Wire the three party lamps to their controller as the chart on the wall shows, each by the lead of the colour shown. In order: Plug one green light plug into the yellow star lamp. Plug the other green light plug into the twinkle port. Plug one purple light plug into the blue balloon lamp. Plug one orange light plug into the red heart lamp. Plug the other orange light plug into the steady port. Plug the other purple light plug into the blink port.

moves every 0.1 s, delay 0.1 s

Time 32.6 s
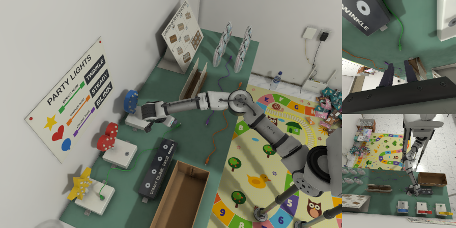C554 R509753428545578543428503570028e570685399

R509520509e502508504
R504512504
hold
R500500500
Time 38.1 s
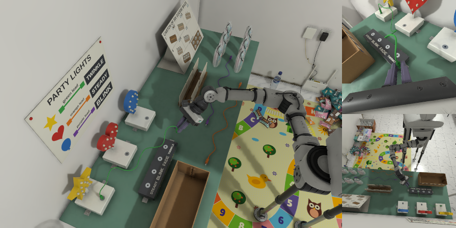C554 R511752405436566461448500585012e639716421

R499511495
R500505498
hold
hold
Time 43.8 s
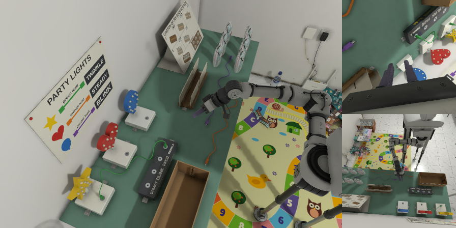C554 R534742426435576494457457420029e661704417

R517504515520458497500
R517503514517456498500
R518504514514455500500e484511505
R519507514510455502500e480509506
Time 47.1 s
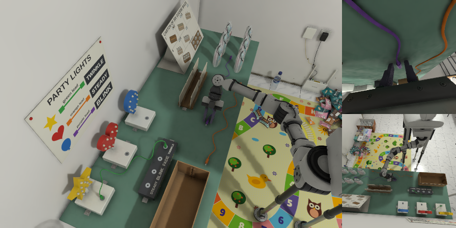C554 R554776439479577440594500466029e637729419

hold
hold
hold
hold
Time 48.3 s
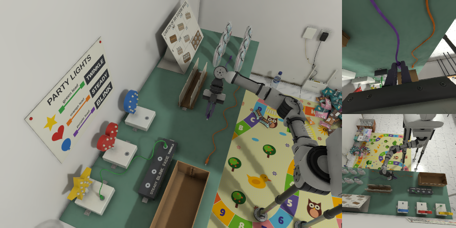C554 R552758436479579442595502468011e639721421

R480465462516489506500
R477478457519487507500
R476486455521485507500e497485502
R477490456522485508500e494484502
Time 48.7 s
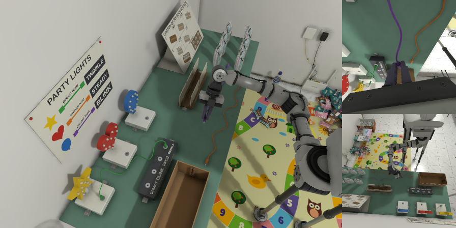C554 R543744418480591464598518492011e641711422

R477493456522485508500e489485502
R475494457522485508500
R473496458523485508500
R468495463523485508500e471479502
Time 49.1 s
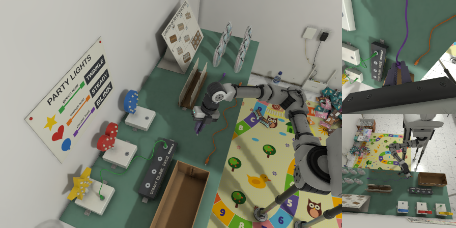C554 R532741399474596490594528522011e634704423

R462495469523485508500
R457496483523484509500
R455497502523484509500
R457497521524484509500e479489497
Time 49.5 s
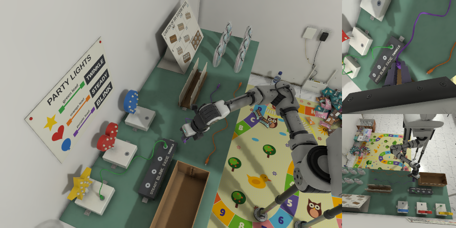C554 R517740391463592512583527549011e621697422

R462499535524484509500e491491498
R467501544524485509500
R469502549523486509500
R469506552521487508500
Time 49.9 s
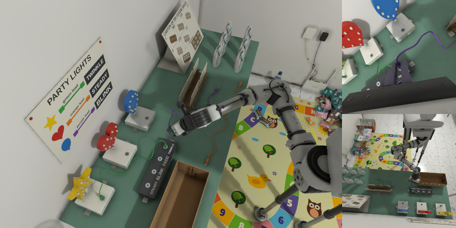C554 R499739408445576533563512576011e615695422

R468511554518489506500
R472518549513492505500
R479526538507496503500
R487527525503498501500
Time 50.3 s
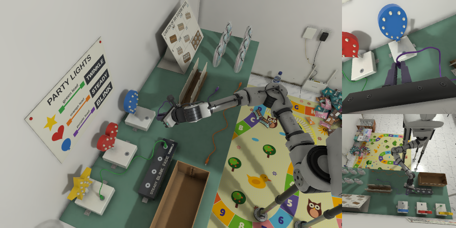C554 R487747427435565539552501585011e613701422

R493520515
R498512509
R500505504
hold
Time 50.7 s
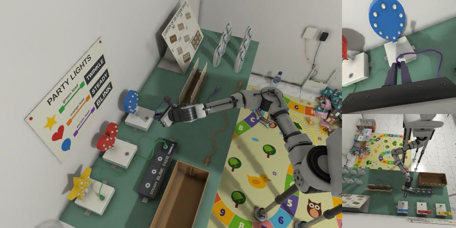C554 R485752430435565539552500586011e612705421

hold
hold
hold
R494501505
R488503509
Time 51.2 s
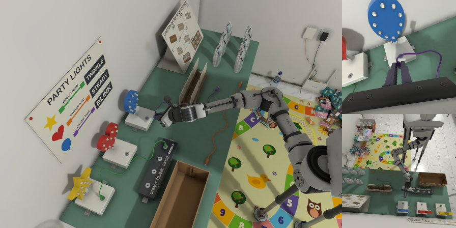C554 R484752431435565539552500586011e612705421

R483506512
R481508514
R480510515e480503495
R482512513
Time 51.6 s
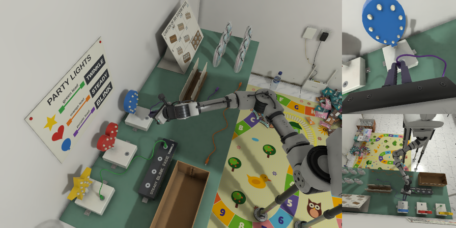C554 R476756437435565539552500586011e603706419

R487513510
R492514506
R496512503
R498509501
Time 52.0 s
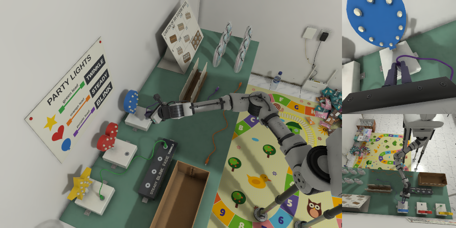C554 R472762440435565539552500586011e599710418

R500506500
R501507500
R501508500
R501511501
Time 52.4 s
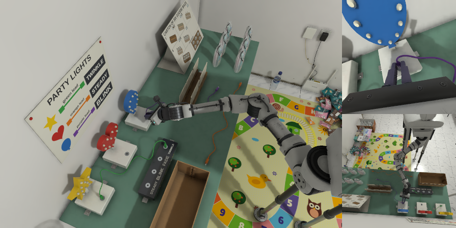C554 R471764440434564540552500586011e599711418

R500513501
R500516501
hold
R501511501
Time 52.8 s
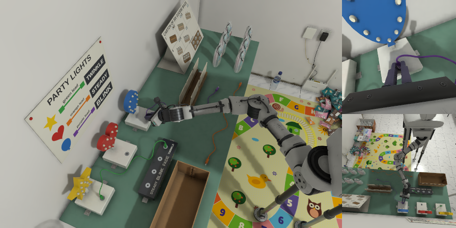C554 R471766440433563540551500586011e599713418

R501511501499501498500
hold
hold
R501507501
R500503500
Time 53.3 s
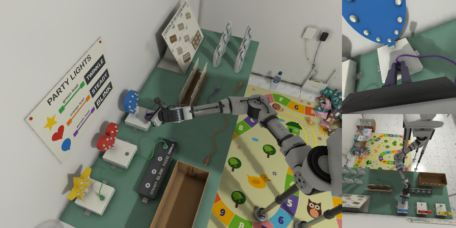C554 R471766440433563540552500586011e599713418

R500500500
R500498500
hold
hold
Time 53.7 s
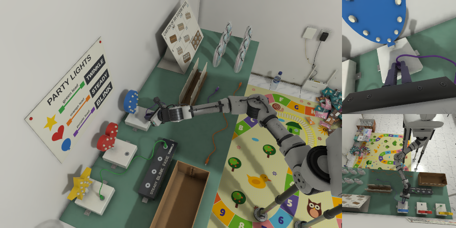C554 R471766440435565540552500585011e599712418

R501498500500500500517
hold
hold
hold
hold
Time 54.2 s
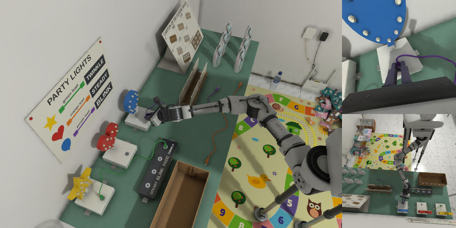C554 R471765440435565540552500585025e599712418

hold
R502499499
R507494496
R516484490
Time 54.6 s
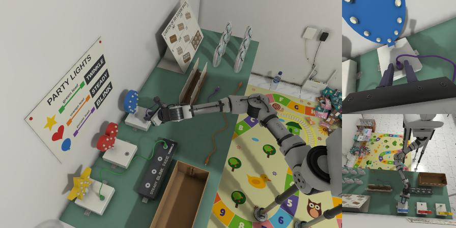C554 R472764440435565540552500585028e599712418

R526475483
R535469478495501498500
R541467473487503496500
R541471472480505493500
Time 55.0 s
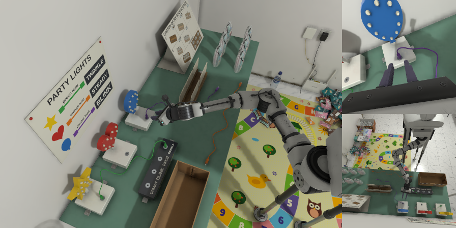C554 R485753432436567538553503584028e609706421

R538477473475506490500
R535483474471508488500e514483501
R534489474470509487500e509487500
R533493475471511486500
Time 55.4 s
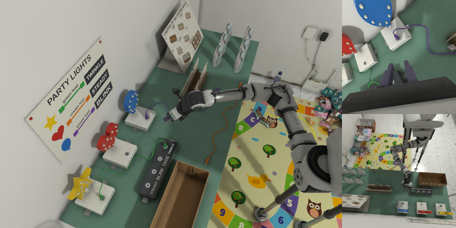C554 R503743420453587512566526570028e620696422

R533496475472512486500
R533497475473514485500
R534500476474516485500e507504501
R533502476475517485500e511504501
